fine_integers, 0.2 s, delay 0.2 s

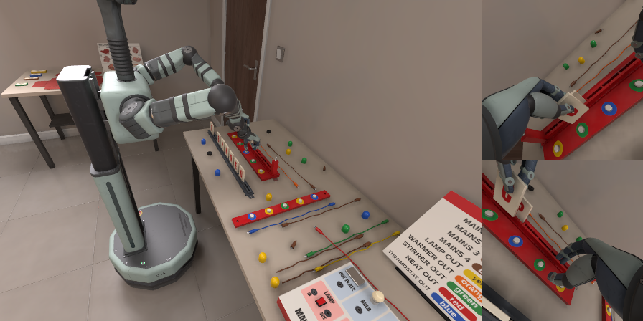R 543 -154 110, 2 9 -100, 100 4 3, 27, tips 13 19 105, 19 59 105, 6 59 105, -8 34 55. L 578 4 129, 6 -17 -98, -100 0 -6, 1, tips 13 -33 105, 19 -47 106, 6 -47 106, -9 -36 47. Base. Camera 93 -955 714, 36 72 -60, 91 -40 7
54261,-15374,11018,-21474,-22305,-1201,2691,1291,1945,10469,1933,5904,10537,577,5888,10534,-837,3369,5527,57763,411,12897,21477,-21665,2553,90,1314,-3342,10544,1925,-4723,10582,642,-4661,10634,-874,-3577,4735,0,0,0

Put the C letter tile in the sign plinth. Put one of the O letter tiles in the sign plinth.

51135,-21571,10742,-21802,-22300,-736,2684,1306,1913,10419,1936,5898,10539,576,5815,10556,-837,3398,5485,60721,-5374,10557,21616,-21632,2636,0,1479,-5178,9818,1825,-3923,10282,522,-3846,10273,-872,-3580,4727,-14,-7,0
